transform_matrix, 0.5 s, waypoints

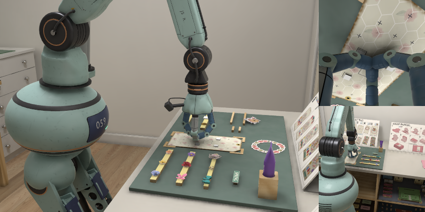R 408 -1 25, 0 0 -100, -1 100 0, 0, tips 0 -6 131, 6 4 132, -6 4 132. Base. Camera 588 -985 446, -28 91 -30, 96 29 -2
matrix: -1.000 -0.006 0.003 0.408 -0.006 1.000 -0.002 -0.001 -0.003 -0.002 -1.000 0.025; gripper: 0.000; thumb: 0.000 -0.006 0.131; index: 0.006 0.004 0.132; middle: -0.006 0.004 0.132
base: 0.000 0.000 0.000

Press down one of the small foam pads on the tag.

matrix: -1.000 -0.007 0.003 0.408 -0.007 1.000 -0.001 0.044 -0.003 -0.001 -1.000 0.019; thumb: 0.000 -0.003 0.129; index: 0.000 0.000 0.128; middle: 0.000 0.000 0.128
